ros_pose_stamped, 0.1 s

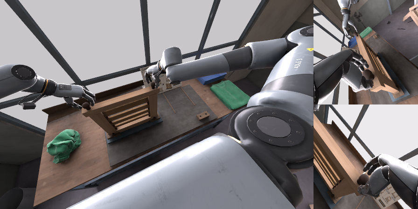R 538 -192 441, 0 0 -100, 94 35 0, 44, tips 17 16 123, 26 77 124, 6 77 125, -13 40 66. L 535 175 441, 1 0 -100, -6 100 0, 39, tips 17 -19 124, 26 -74 125, 6 -75 125, -13 -40 65. Base. Head -24 55. Camera 117 -29 871, 52 -23 -82, -41 -91 0
right_pose: {position: {x: 0.5384, y: -0.1918, z: 0.4411}, orientation: {x: 0.571, y: 0.821, z: 0.000, w: 0.002}}
right_gripper: {position: 0.0444}
right_thumb: {thumb_x: 0.0169, thumb_y: 0.0162, thumb_z: 0.1233}
right_index: {index_x: 0.0263, index_y: 0.0771, index_z: 0.1244}
right_middle: {middle_x: 0.0056, middle_y: 0.0771, middle_z: 0.1248}
right_ring: {ring_x: -0.0131, ring_y: 0.0400, ring_z: 0.0663}
left_pose: {position: {x: 0.5354, y: 0.1750, z: 0.4410}, orientation: {x: -0.030, y: 1.000, z: -0.001, w: 0.005}}
left_gripper: {position: 0.0389}
left_thumb: {thumb_x: 0.0172, thumb_y: -0.0190, thumb_z: 0.1236}
left_index: {index_x: 0.0260, index_y: -0.0741, index_z: 0.1248}
left_middle: {middle_x: 0.0056, middle_y: -0.0746, middle_z: 0.1246}
left_ring: {ring_x: -0.0131, ring_y: -0.0404, ring_z: 0.0655}
base: {forward: 0.0000, left: 0.0000, turn_left: 0.000}
head: {pan: -0.418, tilt: 0.960}

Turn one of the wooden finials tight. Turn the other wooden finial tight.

right_pose: {position: {x: 0.5380, y: -0.1917, z: 0.4414}, orientation: {x: 0.571, y: 0.821, z: 0.000, w: 0.002}}
right_thumb: {thumb_x: 0.0170, thumb_y: 0.0161, thumb_z: 0.1233}
right_index: {index_x: 0.0265, index_y: 0.0774, index_z: 0.1244}
right_middle: {middle_x: 0.0056, middle_y: 0.0774, middle_z: 0.1245}
right_ring: {ring_x: -0.0132, ring_y: 0.0401, ring_z: 0.0661}
left_pose: {position: {x: 0.5353, y: 0.1758, z: 0.4413}, orientation: {x: -0.140, y: 0.990, z: 0.000, w: 0.005}}
left_gripper: {position: 0.0387}
left_thumb: {thumb_x: 0.0166, thumb_y: -0.0196, thumb_z: 0.1236}
left_index: {index_x: 0.0264, index_y: -0.0742, index_z: 0.1247}
left_middle: {middle_x: 0.0056, middle_y: -0.0743, middle_z: 0.1246}
left_ring: {ring_x: -0.0132, ring_y: -0.0406, ring_z: 0.0662}
